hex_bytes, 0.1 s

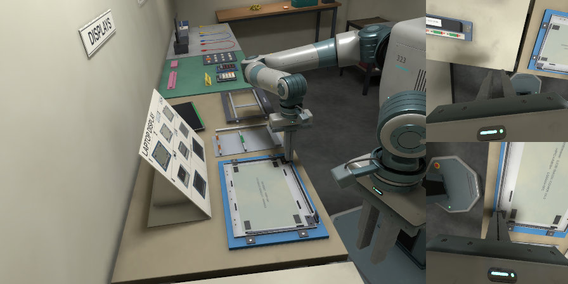R 199 624 819, 0 100 0, -100 0 -6, 1. L 231 472 327, 0 100 1, -35 -1 94, 22. Base. Camera 660, -6 55 84, 99 11 0

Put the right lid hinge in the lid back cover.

800800800800800800D3F800800800800800800D3E800800800
